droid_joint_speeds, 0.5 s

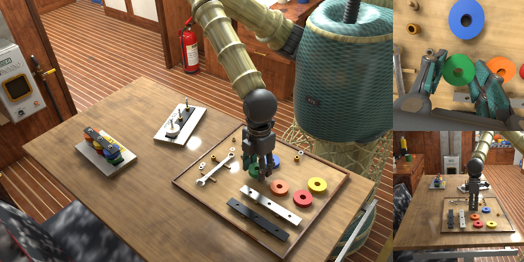R joints 133 13 58 110 -53 -62 76, 601 107 898, 0 0 -100, 2 100 0, 49. Torso joints 455. Camera 1128 587 1653, -43 -63 -64, -78 62 -9

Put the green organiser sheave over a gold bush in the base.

[0.15, 0.35, 0.04, 0.13, 0.03, -0.24, -0.32, 0.63, 0.001]
